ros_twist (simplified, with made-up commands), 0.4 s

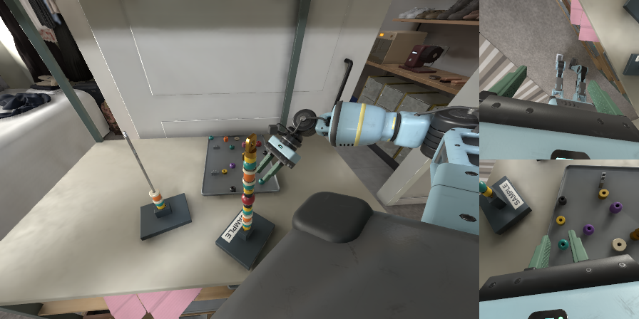R 430 -394 55, 18 66 -73, 96 -26 0, 33. L 318 181 287, 0 0 -100, 0 -100 0, 110. Base. Head -43 40. Camera 181 -58 466, 56 -52 -65, -68 -73 0

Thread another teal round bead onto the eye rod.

right_twist: {linear: {x: 0.002, y: -0.006, z: -0.059}, angular: {x: 0.00, y: 0.00, z: 0.00}}
right_gripper: {position: 0.033}
left_twist: {linear: {x: 0.000, y: 0.000, z: 0.000}, angular: {x: 0.00, y: 0.00, z: 0.00}}
left_gripper: {position: 0.110}
cmd_vel: {linear: {x: 0.000, y: 0.000}, angular: {z: 0.000}}
head: {pan: 0.00, tilt: 0.00}
